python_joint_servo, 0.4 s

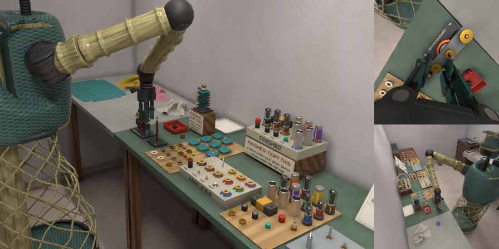R joints 119 33 41 130 91 51 -27, 533 -112 108, -1 0 -100, 92 39 -1, 30. Torso joints 697. Base. Camera -321 -1737 819, 52 77 -38, 83 -55 2
arm.servo_j([2.085, 0.568, 0.723, 2.270, 1.596, 0.886, -0.474])
arm.gripper.move(0.030)
torso.move(0.697)
base.move(0.000, 0.000, 0.000)

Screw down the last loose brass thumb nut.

arm.servo_j([2.084, 0.568, 0.722, 2.270, 1.595, 0.885, -0.472])
arm.gripper.move(0.010)
